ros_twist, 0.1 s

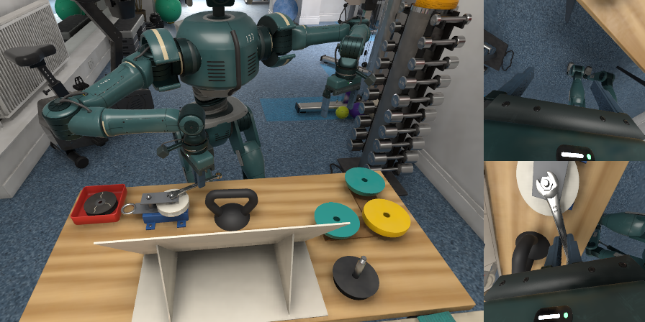R 345 -232 83, -2 0 -100, -100 -10 2, 13. L 323 298 164, 1 0 -100, 0 -100 0, 110. Base. Camera 935 -423 655, -68 38 -63, 49 87 0

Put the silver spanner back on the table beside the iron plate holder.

right_twist: {linear: {x: 0.010, y: 0.002, z: -0.002}, angular: {x: -0.02, y: 0.01, z: -0.11}}
right_gripper: {position: 0.000}
left_twist: {linear: {x: 0.000, y: 0.000, z: 0.000}, angular: {x: 0.00, y: 0.00, z: 0.00}}
left_gripper: {position: 0.110}
cmd_vel: {linear: {x: 0.000, y: 0.000}, angular: {z: 0.00}}
